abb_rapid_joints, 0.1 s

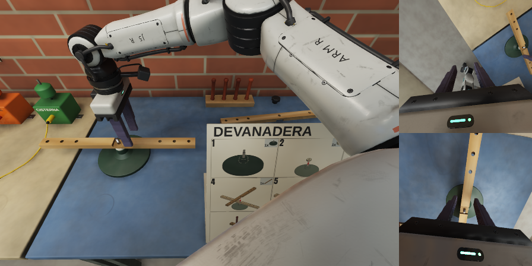R joints 103 8 -114 65 -68 76 -7, 549 -46 104, 0 0 -100, -85 52 0, 52. L joints 129 62 -95 102 -64 115 -103, 380 330 344, 0 0 -100, 53 -85 0, 54. Torso joints 381. Base. Head -31 48. Camera 137 -40 508, 57 -34 -74, -52 -86 0
T_ROB_R: MoveAbsJ [103.2,7.8,-114.2,65.1,-68.1,76.1,-6.9], vmax, fine, tool0;
T_ROB_R: g_MoveTo 52.3;
T_ROB_L: MoveAbsJ [129.4,62.1,-94.6,101.7,-64.4,115.1,-103.1], vmax, fine, tool0;
T_ROB_L: g_MoveTo 54.4;
Set_torso [380.8];
Set_base [0.0,0.0,0.0];
Set_head [-31.0,48.1];

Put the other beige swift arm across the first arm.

T_ROB_R: MoveAbsJ [106.1,12.9,-114.2,70.1,-68.0,78.5,-7.9], vmax, fine, tool0;
T_ROB_L: MoveAbsJ [129.4,62.0,-94.6,101.6,-64.4,115.1,-103.1], vmax, fine, tool0;
